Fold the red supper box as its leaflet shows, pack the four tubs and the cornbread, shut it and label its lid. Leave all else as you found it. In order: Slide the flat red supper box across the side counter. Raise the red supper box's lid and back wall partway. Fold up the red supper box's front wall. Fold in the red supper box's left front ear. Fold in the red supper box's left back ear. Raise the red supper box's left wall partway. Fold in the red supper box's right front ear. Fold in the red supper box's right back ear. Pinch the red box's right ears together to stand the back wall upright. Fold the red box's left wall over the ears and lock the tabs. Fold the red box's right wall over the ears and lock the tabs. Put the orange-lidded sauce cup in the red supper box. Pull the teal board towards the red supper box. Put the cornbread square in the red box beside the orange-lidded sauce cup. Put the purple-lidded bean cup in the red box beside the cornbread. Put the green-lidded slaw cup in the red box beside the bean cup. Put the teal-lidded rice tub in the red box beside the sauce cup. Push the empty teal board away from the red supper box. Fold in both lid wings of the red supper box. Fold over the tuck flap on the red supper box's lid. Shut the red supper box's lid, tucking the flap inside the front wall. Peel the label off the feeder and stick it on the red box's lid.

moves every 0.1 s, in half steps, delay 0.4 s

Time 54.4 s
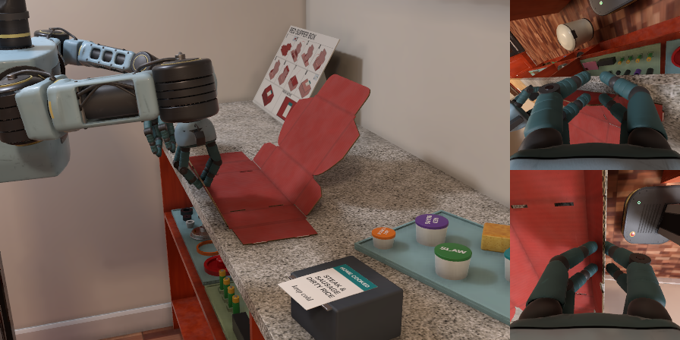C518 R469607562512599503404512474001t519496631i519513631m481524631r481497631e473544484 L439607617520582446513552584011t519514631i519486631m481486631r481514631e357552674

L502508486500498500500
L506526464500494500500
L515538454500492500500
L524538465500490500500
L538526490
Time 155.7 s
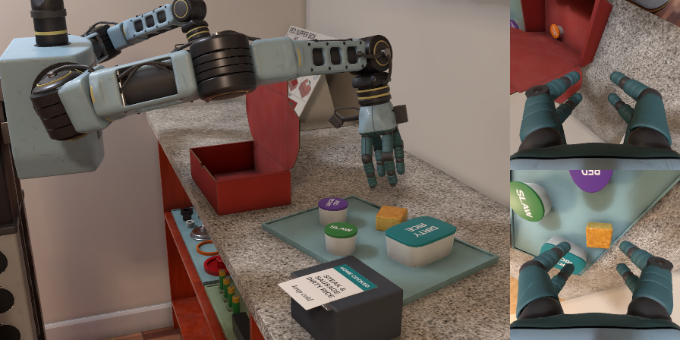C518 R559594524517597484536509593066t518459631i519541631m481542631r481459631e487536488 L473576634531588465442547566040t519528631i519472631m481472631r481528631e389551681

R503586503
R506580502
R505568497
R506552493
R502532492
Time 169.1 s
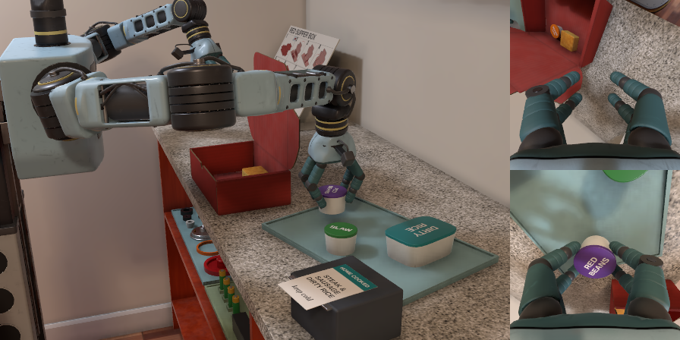C518 R534604530503599514404507474037t519473630i519527631m481529631r481471631e480542466 L473576634531588465442547566040t519528631i519472631m481472631r481528631e389551681

hold
hold
R444484487500498500500
R389468474500494500500
R349456467500492500500e434496414
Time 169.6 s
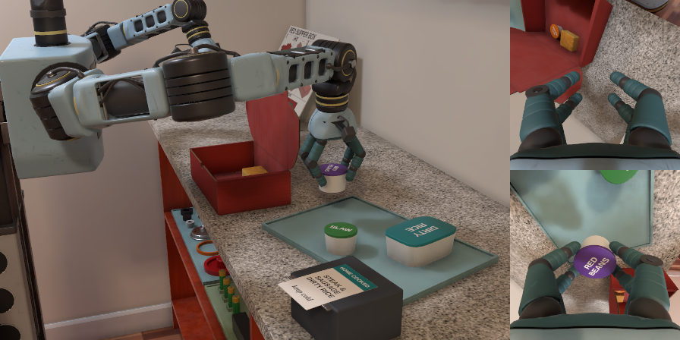C518 R534595530503599514404506474037t519473630i519527631m481529631r481471631e480539466 L473576634531588465442547566040t519528631i519472631m481472631r481528631e389551681

R341456475500492500500
R355464521499492502500
R379476571499494504500
R414490620499494504500e549460571
R441500648e568452610
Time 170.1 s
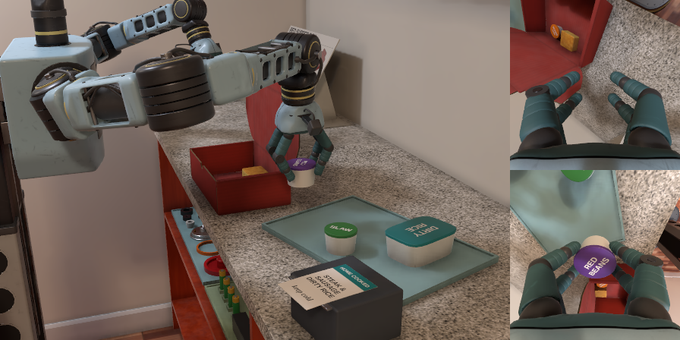C518 R516589526504599514405508471037t519473630i519527631m481529631r481471631e473539456 L473576634531588465442547566040t519528631i519472631m481472631r481528631e389551681

R456504660e569454635
R462504664501498502500e560464647
R462504662e545476653
R462506662504498501500e532486658
R462508662e517494658
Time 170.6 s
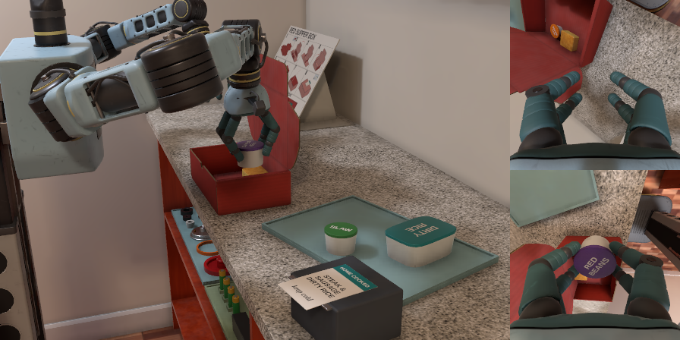C518 R494586546503599513406507467037t519473630i519527631m481529631r481471631e475533462 L473576634531588465442547566040t519528631i519472631m481472631r481528631e389551681

R463514658504498499500e502500654
R469536630
R477562593504498499500
R486584550
R495592519t499510498i501484496m501483496r501517496
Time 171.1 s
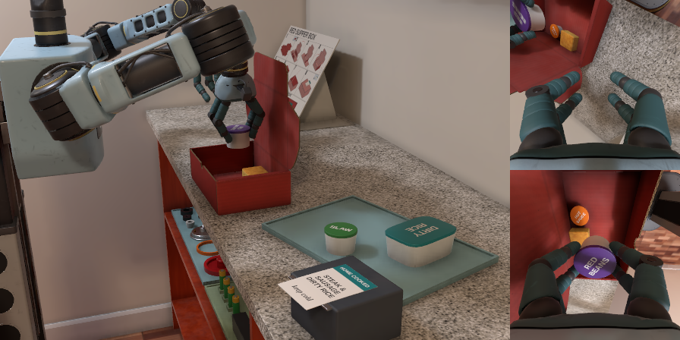C518 R487588583501599512406505466037t519473630i519527631m481529631r481471631e485527496 L473576634531588465442547566040t519528631i519472631m481472631r481528631e389551681

R497584503i501484496m501483496r501517496e506534516
R498570499i501484496m501483496r501517496
R496550499i501484496m501483496r501517496
R496534499i501484496m501483496r501517496
R499518498i501484496m501483496r501517496
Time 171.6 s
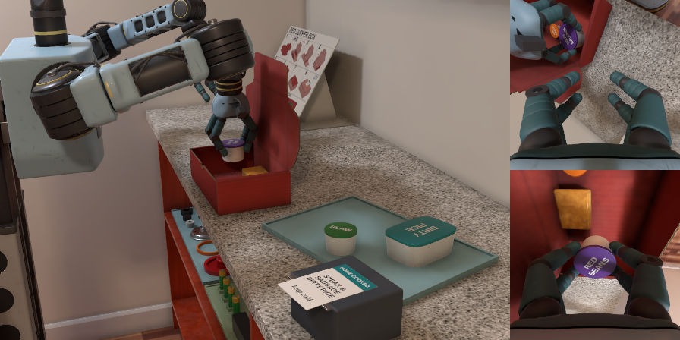C518 R484604599501599513407506465037t519473631i519527631m481529631r481471631e485534517 L473576634531588465442547566040t519528631i519472631m481472631r481528631e389551681

Ri501484495m501483496r501517496
Ri501484495m501483496r501517496
Ri501484495m501483496r501517496
Ri501484496m501483496r501517496
Rt500507498i501488497m501487497r501513497
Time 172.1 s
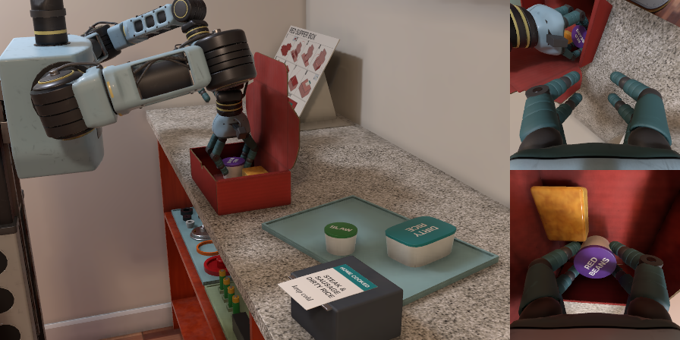C518 R483613600501599514407506465037t519473631i519527631m481529631r481472631e486538518 L473576634531588465442547566040t519528631i519472631m481472631r481528631e389551681

Rt500502499i500496499m500496499r500504499
Rt500499500i500501500m500501500r500499500
Rt500497500i500503500m500503500r500497500
Rt500495500i500505500m500505500r500495500
Rt500494500i500507500m500506500r500494500
R499500498i500505500m500504500r500496500
Rm500501500r500499500
R499496498i500501500
R497480495
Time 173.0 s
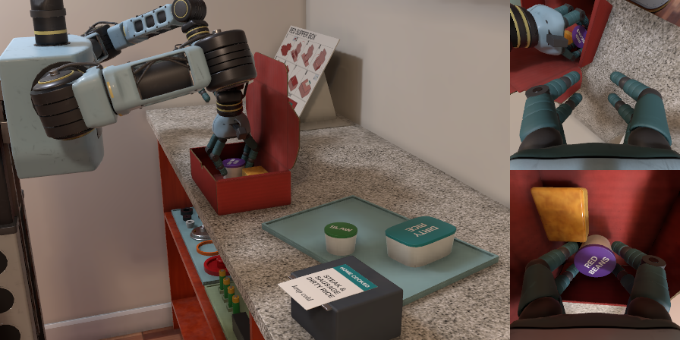C518 R483613600501599514407506465046t519469630i519531631m481533631r481467631e486538518 L473576634531588465442547566040t519528631i519472631m481472631r481528631e389551681

R498460493
R498436493
R500418494e492462490
R501398490500502500500e490454485
R504388476500504500500e489450472
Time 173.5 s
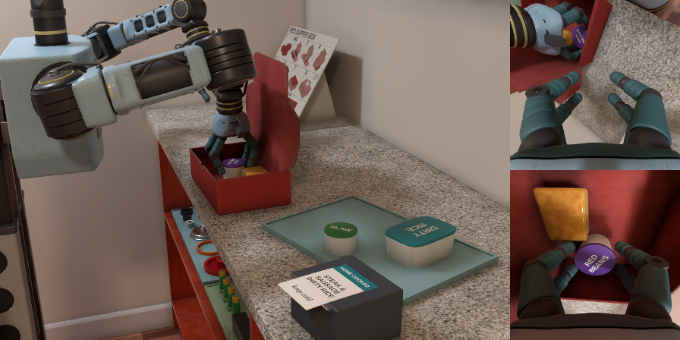C518 R483611599501599514407506465053t519466630i519535631m481535631r481465631e486538518 L473576634531588465442547566040t519528631i519472631m481472631r481528631e389551681

R512408433500514500500e497458433
R521440385499522502500e501470390
R528470350499528502500e498484361
R530488338497530503500e490500352
R530496336497532503500e478510351
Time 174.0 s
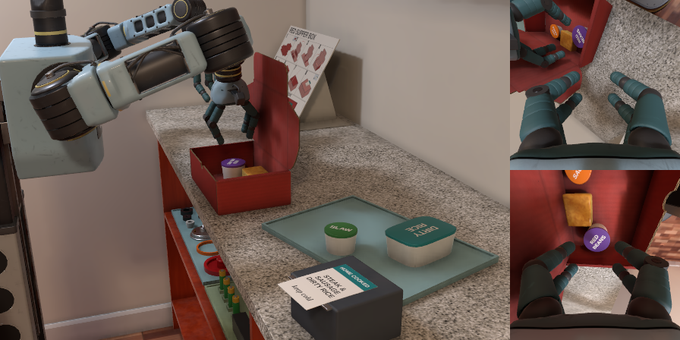C518 R484591597502599514406507467053t519466630i519535631m481535631r481465631e484529514 L473576634531588465442547566040t519528631i519472631m481472631r481528631e389551681

R528498338497532503500e465520356
R527500339497534503500e450528356
R530500338497534503500e439538365
R539502341497540503500e432546378
R550504346497548503500e431550396
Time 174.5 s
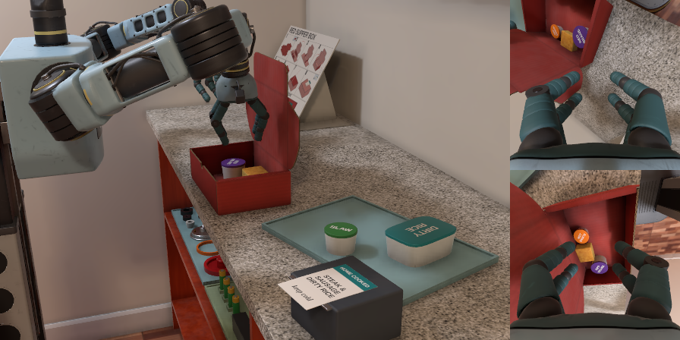C518 R490585564504599514401506489053t519466630i519535631m481535631r481465631e483526483 L473576634532588465442547566040t519528631i519472631m481472631r481528631e389551681

R571510360499564504500e440544424
R592514374499580504500
R609518389499590504500
R617522397499596502500
R619522404499598502500
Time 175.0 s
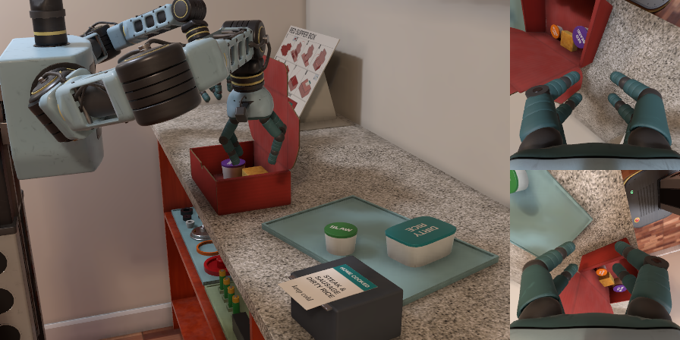C518 R499585529506599513402504520053t519466630i519535631m481535631r481465631e468535453 L473576634531588465442547566040t519528631i519472631m481472631r481528631e389551681

R613520411500594500500
R577514436500566500500
hold
R509502490
hold
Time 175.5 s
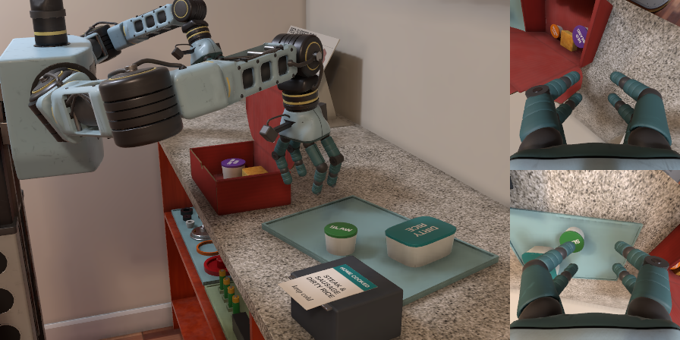C518 R524589505510599509438499579053t519466630i519535631m481535631r481465631e463541446 L473576634531588465442547566040t519528631i519472631m481472631r481528631e389551681

hold
hold
hold
R498500499
hold
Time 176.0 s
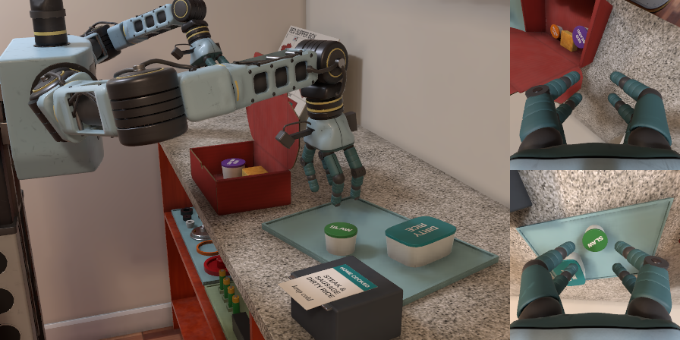C518 R532591498512599506456499590053t519466630i519535631m481535631r481465631e465541448 L473576634531588465442547566040t519528631i519472631m481472631r481528631e389551681

R498500501
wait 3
R501536502t500495500i500505500m500505500r500495500
R505570505e509504506
R506588508m500504500e514510510
R507580506
R505570505
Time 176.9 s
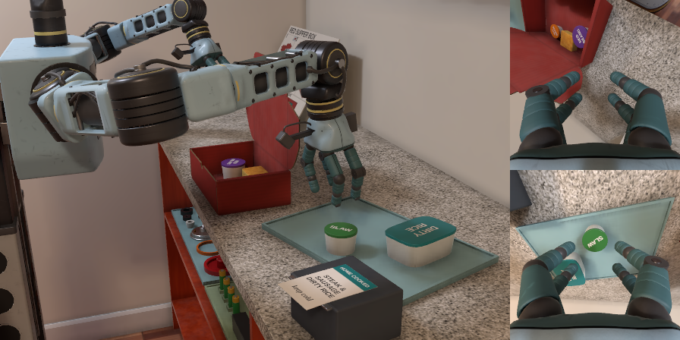C518 R532591499512599506456500590053t519466630i519535631m481535631r481465631e465541448 L473576634531588465442547566040t519528631i519472631m481472631r481528631e389551681

R503556503
R502534501
R500514500
hold
hold
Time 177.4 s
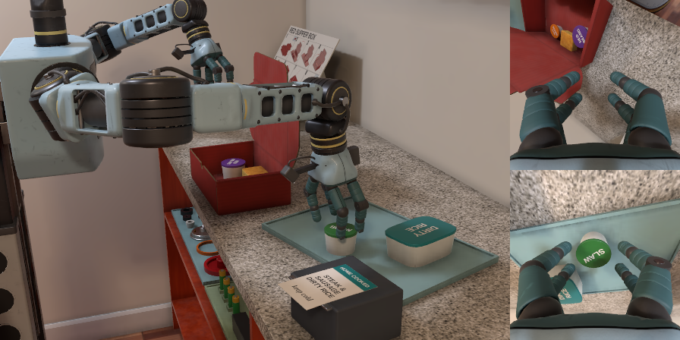C518 R534608500512599506456500590062t519461630i519539631m481539631r481461631e468543450 L473576634531588465442547566040t519528631i519472631m481472631r481528631e389551681

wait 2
Rt500506500i500495500m500495500r500505500
hold
Ri500495500m500495500r500505500
Rt500505500i500495500m500495500r500505500
Rt500505501i500495500m500495500r500505500
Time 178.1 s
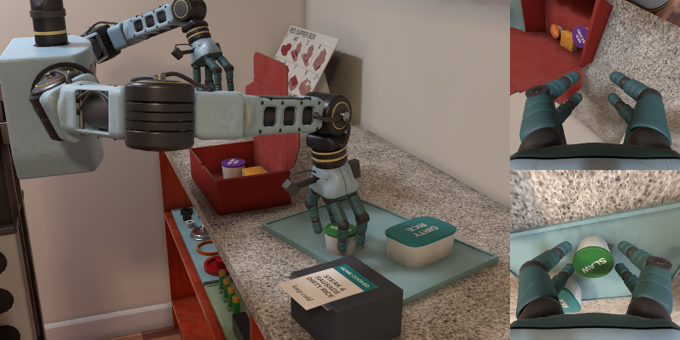C518 R534612500512599506456500590062t519461630i519539631m481539631r481461631e468545450 L473576634531588465442547566040t519528631i519472631m481472631r481528631e389551681

Ri500495500m500495500r500505500
Rt500505500i500495500m500495500r500505500
Rt500505500i500495500m500495500r500501500
Rt500505500i500495500m500501500r500499500
Rt500501500i500499500m500499500r500501500
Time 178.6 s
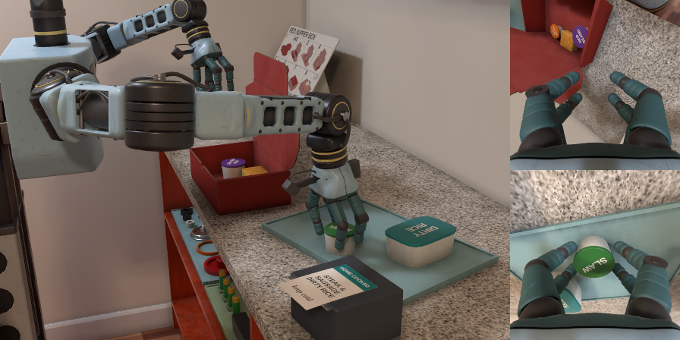C518 R534612500512599506456500590047t519469631i519532631m481532631r481467631e468545450 L473576634531588465442547566040t519528631i519472631m481472631r481528631e389551681

Rt500504499i500494499m500492499r500508499
Rt500508498i500488497m500486497r500513498
R498498499i500487497m500485497r500513498
R498488499i500489497m500487497
R498476499
R498456499
R498438499
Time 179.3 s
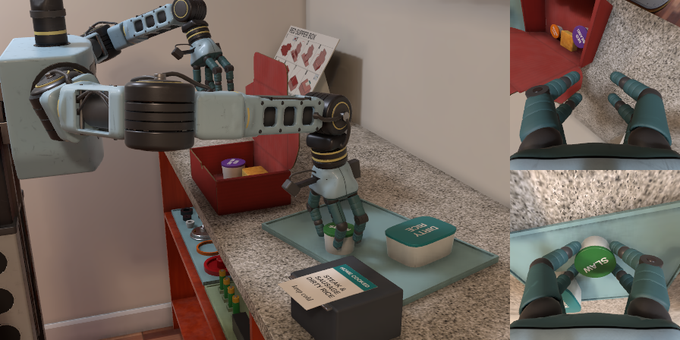C518 R534612500512599506456500590037t519474631i519527631m481530631r481470631e468545450 L473576634531588465442547566040t519528631i519472631m481472631r481528631e389551681

R498420499
R498418499t499509498i500487497m500485497r500514497
R498440501t499510497i500486496m500483496r500516496
Ri500485496r500517496e504484507
Rt500510497
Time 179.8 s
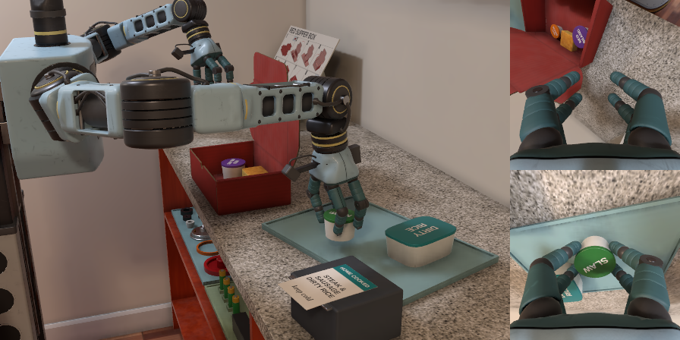C518 R534604500512599506456500590036t519474631i519526631m481529631r481470631e467543449 L473576634531588465442547566040t519528631i519472631m481472631r481528631e389551681

hold
hold
R453486527500504500500
R410476556500506500500
R378466577500508500500
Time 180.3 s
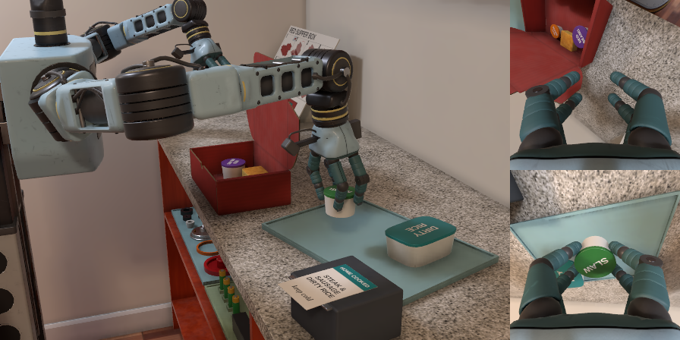C518 R534595501512599506456500590035t519475631i519526631m481529631r481471631e467540450 L473576634531588465442547566040t519528631i519472631m481472631r481528631e389551681

R372466581500508500500
R375468586499506502500
R380474592499506502500e518468526
R393480606e533452546
R404488617501504502500e547444571
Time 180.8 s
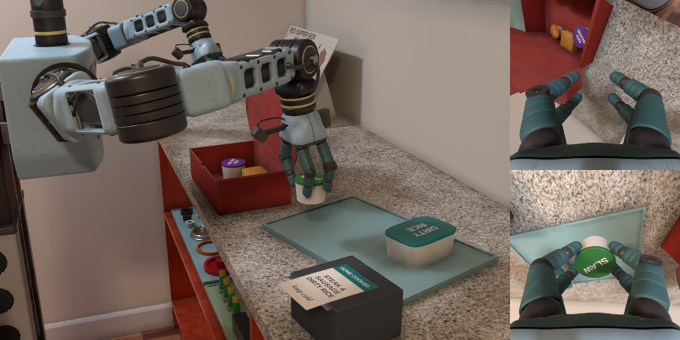C518 R519590510513599505460500592035t519475631i519526631m481529631r481471631e465540448 L473576633531588465442547566040t519528631i519472631m481472631r481528631e389551681

R417494629501504502500e559442597
R428500636e559446618
R435504642501502502500e555452633
R438506643503502503500e544462643
R440506643e532470648
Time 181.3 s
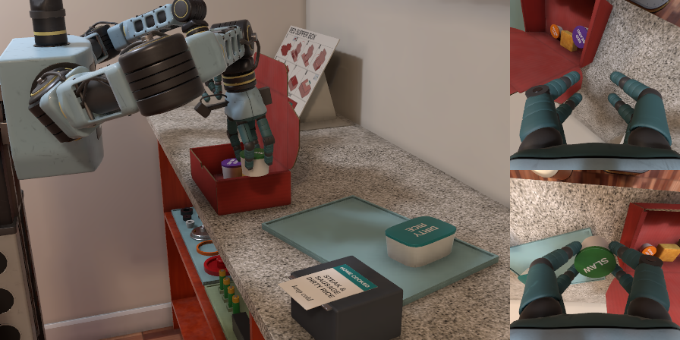C518 R495586533514599504464501593035t519475631i519526631m481529631r481471631e469532455 L473576634531588465442547566040t519528631i519472631m481472631r481528631e389551681

R438508643504502501500e519480650
R439514641e507490651
R443526632504502501500e499504643
R457548598e498518607
R474570559e501528571
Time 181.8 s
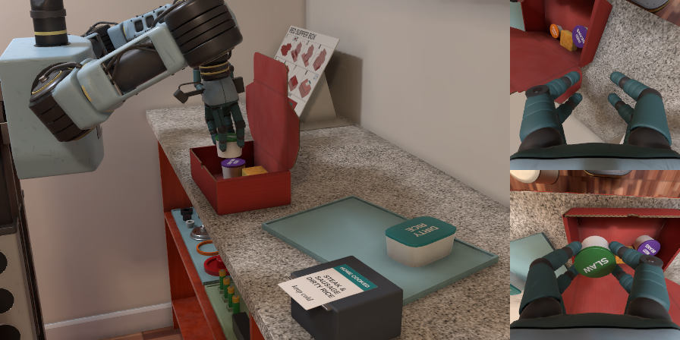C518 R482587565513599503466502594035t519475631i519526631m481529631r481471631e481521485 L473576634531588465442547566040t519528631i519472631m481472631r481528631e389551681

R487584524
R495584505
R497574497
R497560497
R498542499
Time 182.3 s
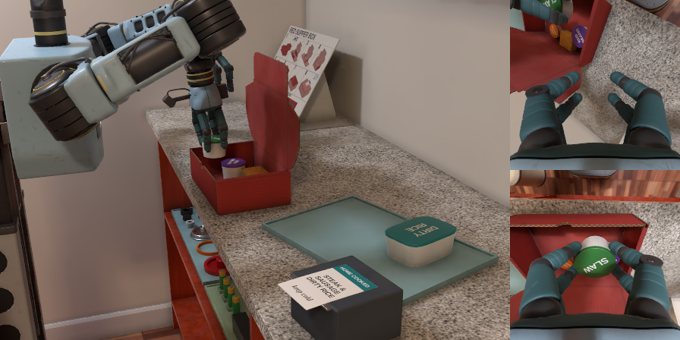C518 R473597589512599503467501594035t519475631i519526631m481529631r481471631e481522513 L473576634531588465442547566040t519528631i519472631m481472631r481528631e389551681

R498530499
hold
hold
R499500498
hold
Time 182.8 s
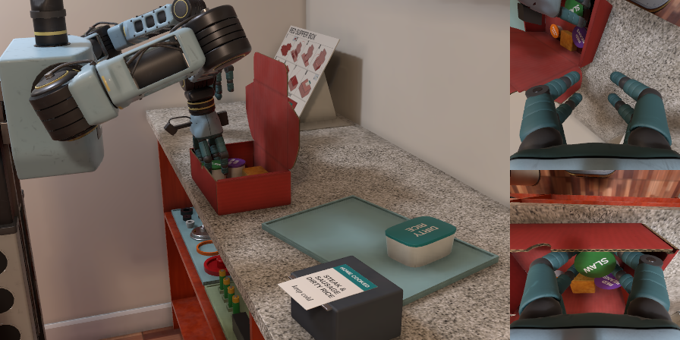C518 R472611589512599504467500594035t519475631i519526631m481529631r481471631e483529517 L473576634531588465442547566040t519528631i519472631m481472631r481528631e389551681

hold
hold
hold
R499498496
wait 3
Rt500507498i500488497m500487497r500513497
Rt500502499i500496499m500495499r500504499
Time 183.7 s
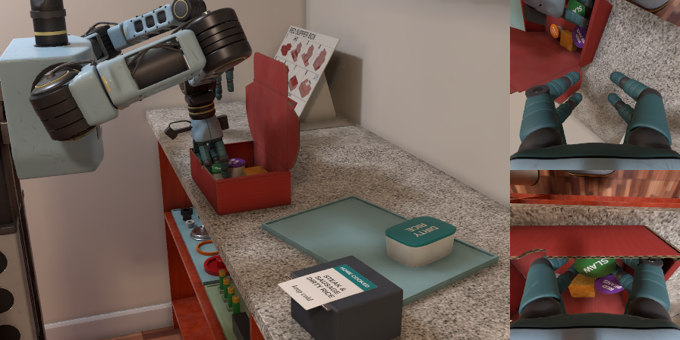C518 R472613589512599504467500594035t519475631i519526631m481529631r481471631e484530518 L473576634531588465442547566040t519528631i519472631m481472631r481528631e389551681

Rt500499500i500501500m500501500r500499500
Rt500497500i500503500m500503500r500497500
Rt500495500i500505500m500505500r500495500
Rt500492500i500508500m500506500r500494500
Rt499494500i500506500r500496500
Ri500503500m500501500r500499500
R497496497m500499500r500501500
R495480496
R495460495e494476492
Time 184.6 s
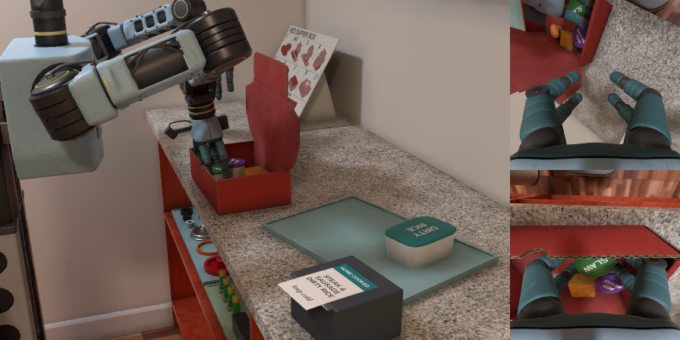C518 R472613589512599504467500594049t519467631i519533631m481535631r481465631e484530518 L473576634531588465442547566040t519528631i519472631m481472631r481528631e389551681

R495438495r500501500
R497422495
R502402492
R512390478
R527408439501498498500e494466422
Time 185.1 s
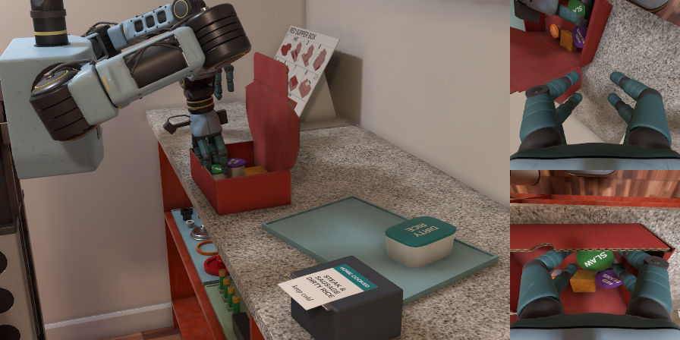C518 R472608589512599504467500594053t518465631i519534631m481535631r481465631e483528517 L473576634531588465442547566040t519528631i519472631m481472631r481528631e389551681

R542438398501496498500e499480384
R553468365501496498500e498498356
R555486351501496498500e491518344
R555496349501496498500e478530343
R555500349501494498500e462542343
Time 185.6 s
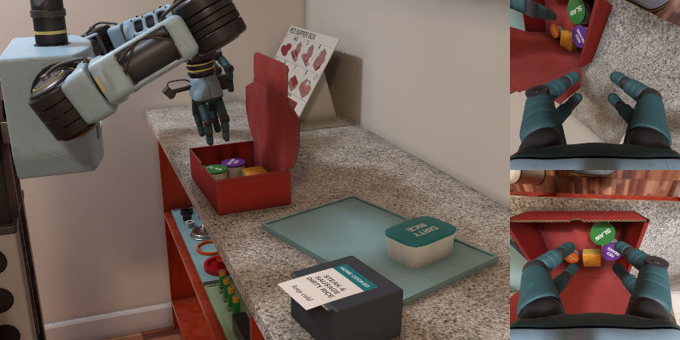C518 R475588582513599505466499594053t518465631i519534631m481535631r481465631e482520508 L473576634531588464442547566040t519528631i519472631m481472631r481528631e389551681

R555500349499494498500e449552351
R557502350499496498500e436562362
R565502354499496498500e431568382
R576504359499494498500e429566402
R594508374499492496500e444554433
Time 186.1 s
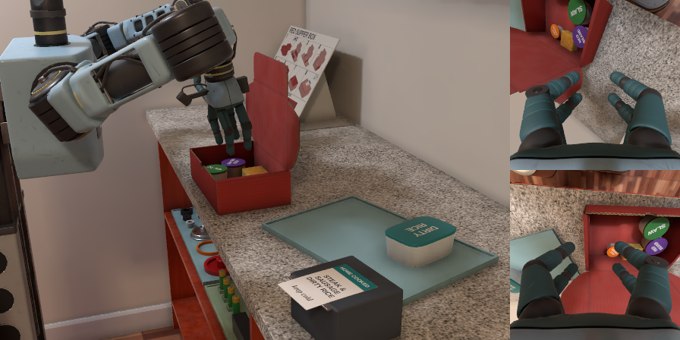C518 R487585550514599509462497593053t518465631i519534631m481535631r481465631e478524472 L473576634532588465442547566040t519528631i519472631m481472631r481528631e389551681

R612510392501492496500
R627514412502492494500
R636516425502492494500
R643516431502490494500
R645514432502490492500
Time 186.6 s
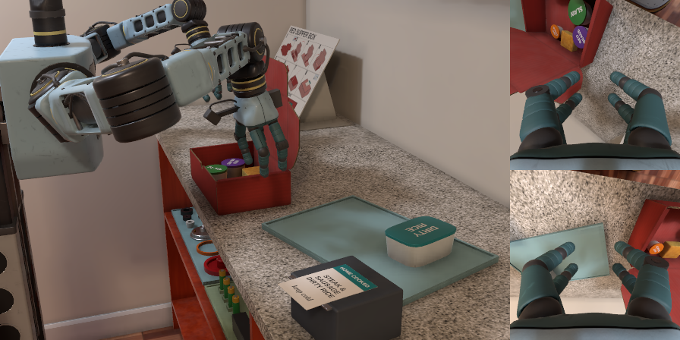C518 R505585519516598511457496590053t518465631i519534631m481535631r481465631e462538446 L473576633532588465442547566040t519528631i519472631m481472631r481528631e389551681

R645514432502490492500e546486544
R644514434502492492500
R644514434502492492500
R637514438502492492500
R595512457502494492500
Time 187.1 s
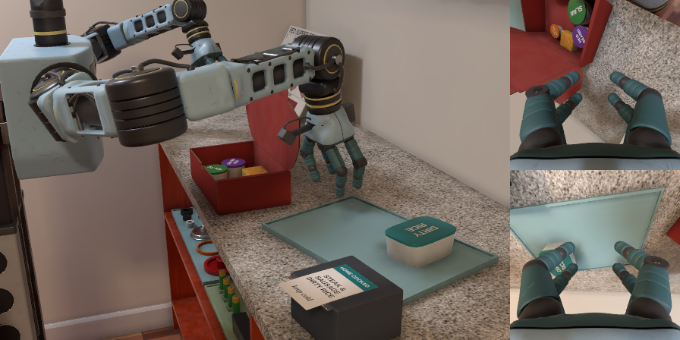C518 R536588503517597516450494587053t518465631i519534631m481535631r481465631e465541448 L473576634531588465442547566040t519528631i519472631m481472631r481528631e389551681

R545506479
hold
hold
hold
hold
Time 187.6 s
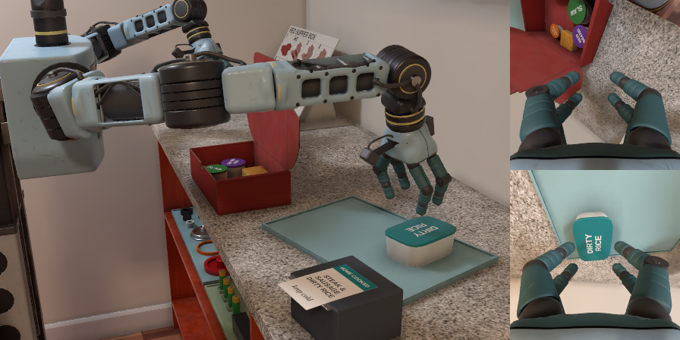C518 R564592490518596520444493583053t518465631i519534631m481535631r481465631e478541463 L474576634531588465442547566040t519528631i519472631m481472631r481528631e389551681

hold
hold
R498500501
hold
hold
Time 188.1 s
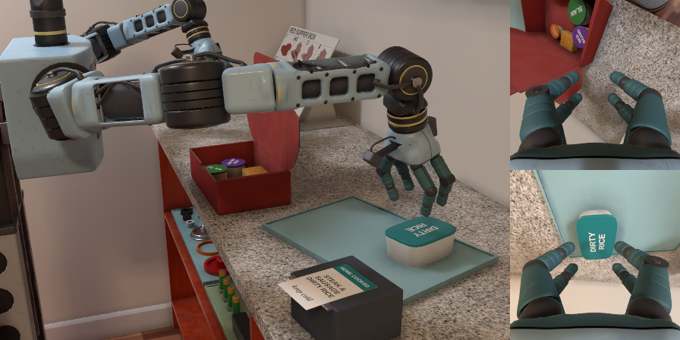C518 R565592490520596520445494583053t518465631i519534631m481535631r481465631e479541464 L473576634531588465442547566040t519528631i519472631m481472631r481528631e389551681

hold
R498506501t500494500i500507500m500506500r500494500
R499512504t500482500i500518500m500518500r500482500
R498518506500498500500t500481500i500520500m500519500r500481500
R498518506t500487500
R499518504
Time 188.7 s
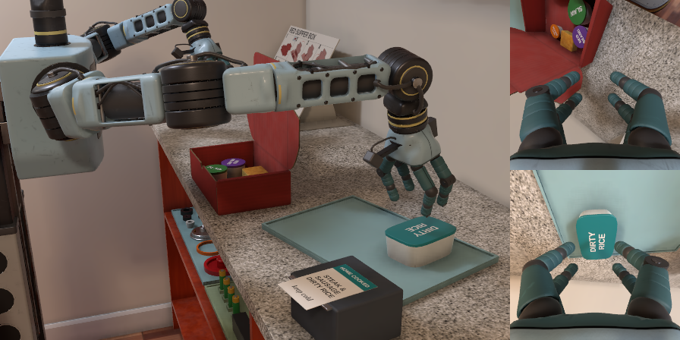C518 R565592490520596519445495583053t518465631i519534631m481535631r481465631e479541464 L473576634531588465442547566040t519528631i519472631m481472631r481528631e389551681

R501518504501498498500
R501520504i500501500
R498520506500498500500
R498518506500498500500
R498518506
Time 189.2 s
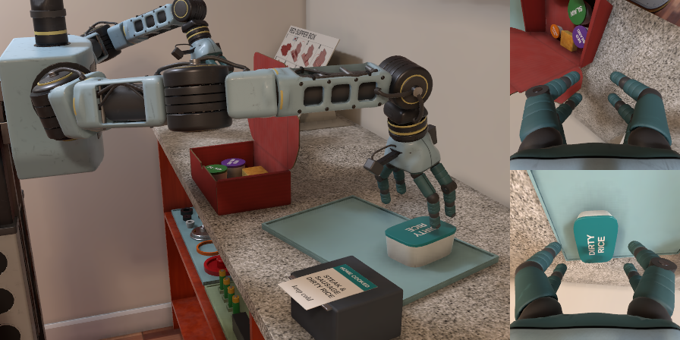C518 R565596491519596520444494583093t518445631i519554631m481554631r481446631e479543464 L473576634531588465442547566040t519528631i519472631m481472631r481528631e389551681

R499518504500498500500
R501520504500496500500
R502532509
R503544511
R505548512e511514520
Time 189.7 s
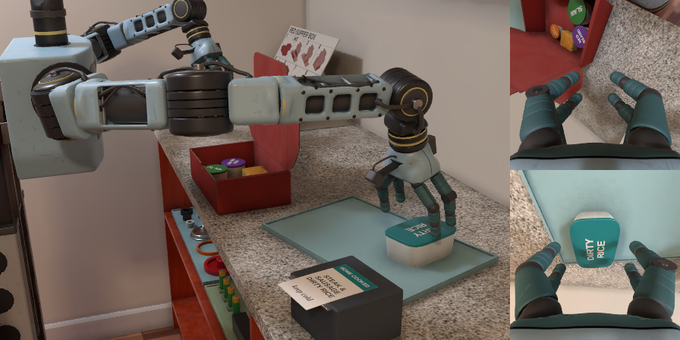C518 R566600492519596520443495582094t518445631i519555631m481554631r481446631e480544465 L473576634531588465442547566040t519528631i519472631m481472631r481528631e389551681

R506546510
R502530507
R499514502
hold
hold
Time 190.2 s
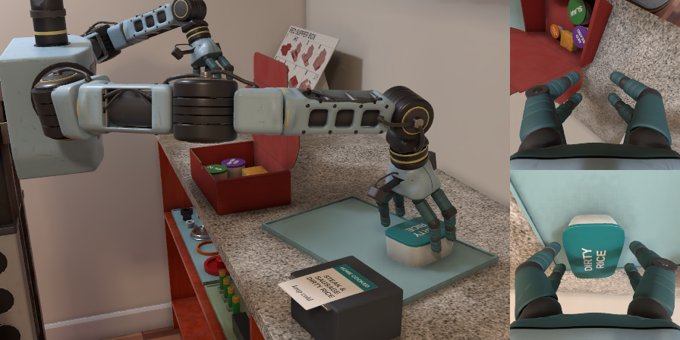C518 R567608494519596520441494581094t518445631i519555631m481555631r481446631e482548467 L473576634531588465442547566040t519528631i519472631m481472631r481528631e389551681

hold
hold
R498496499
hold
R496496501
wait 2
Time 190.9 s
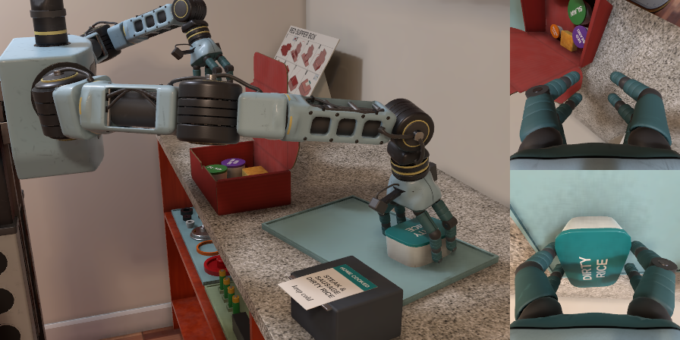C518 R568612495519596520441494581094t518445631i519555631m481555631r481446631e483549469 L473576634531588465442547566040t519528631i519472631m481472631r481528631e389551681

hold
Rt500506500i500495500m500495500r500505500
hold
Rt500505500i500495500m500495500
Rt500505500i500495500m500495500r500505500
Rt500506500i500495500m500495500r500505500
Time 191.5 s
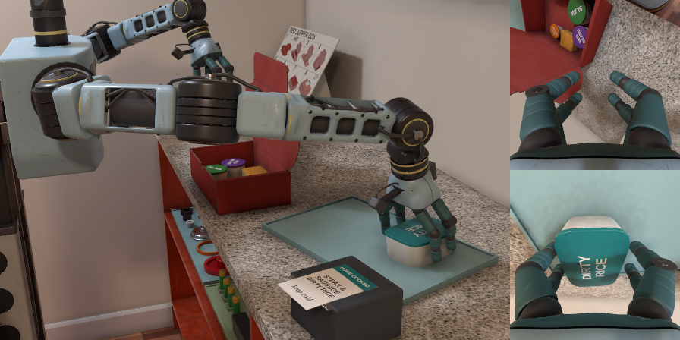C518 R568612495519596520441494581094t518445631i519555631m481554631r481446631e483549469 L473576634531588465442547566040t519528631i519472631m481472631r481528631e389551681

Rt500502500i500495500m500495500
Rt500499500i500495500m500495500r500505500
Ri500495500m500499500r500505500
Ri500495500r500499500
Rt500503500i500497500m500496500r500503500
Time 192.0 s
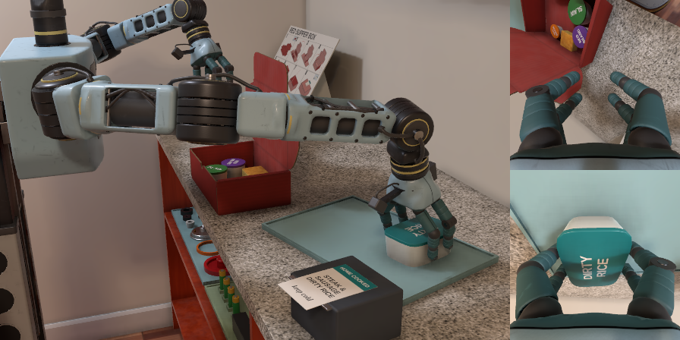C518 R568612495519596520441494581077t518454631i519547631m481547631r481453631e483549469 L473576634531588465442547566040t519528631i519472631m481472631r481528631e389551681

Rt500508500i500490500m500489500r500511500
Rt500512500i500483499m500483499r500518499
R498496499t500512500i500481499m500481499r500520499
R498488499
R498476499
R496454499
R496434501
R496416501
